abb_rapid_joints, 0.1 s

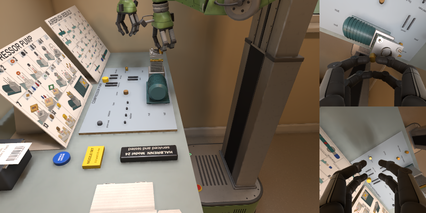R joints 8 -15 70 54 125 141 -33, 493 -255 1009, 0 0 -100, -87 49 0, 26, tips 18 -21 147, 18 21 147, -18 21 147, -18 -21 147. L joints -36 -41 84 63 131 141 -86, 326 -10 998, -11 -4 -99, 36 -93 0, 10, tips 19 13 131, 18 -14 131, -18 -6 129, -18 6 129. Torso joints 837. Base. Camera 389 846 1278, -4 -83 -55, -100 5 0
T_ROB_R: MoveAbsJ [7.9,-15.1,70.3,54.2,125.3,141.0,-33.1], vmax, fine, tool0;
T_ROB_R: g_MoveTo 26.3;
T_ROB_R: Set_thumb [18.5,-21.1,146.9];
T_ROB_R: Set_index [18.4,21.2,146.9];
T_ROB_R: Set_middle [-18.4,21.2,146.5];
T_ROB_R: Set_ring [-18.4,-20.9,146.5];
T_ROB_L: MoveAbsJ [-36.1,-40.9,84.3,62.6,131.1,141.1,-85.9], vmax, fine, tool0;
T_ROB_L: g_MoveTo 10.2;
T_ROB_L: Set_thumb [18.6,12.6,130.6];
T_ROB_L: Set_index [18.4,-13.6,130.5];
T_ROB_L: Set_middle [-18.4,-6.2,129.3];
T_ROB_L: Set_ring [-18.4,6.2,129.1];
Set_torso [836.7];
Set_base [0.0,0.0,0.0];

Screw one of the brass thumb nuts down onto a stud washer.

T_ROB_R: MoveAbsJ [7.9,-15.0,70.4,54.4,124.8,141.7,-33.5], vmax, fine, tool0;
T_ROB_R: Set_thumb [18.5,-20.7,146.2];
T_ROB_R: Set_index [18.4,22.0,146.7];
T_ROB_R: Set_middle [-18.4,21.5,146.4];
T_ROB_R: Set_ring [-18.4,-20.7,146.3];
T_ROB_L: MoveAbsJ [-36.7,-41.9,88.3,57.9,127.7,142.6,-116.4], vmax, fine, tool0;
T_ROB_L: g_MoveTo 0.0;
T_ROB_L: Set_thumb [18.5,8.4,128.6];
T_ROB_L: Set_index [18.4,-7.2,128.0];
T_ROB_L: Set_middle [-18.4,-3.7,127.8];
T_ROB_L: Set_ring [-18.4,2.9,127.2];
Set_torso [834.8];
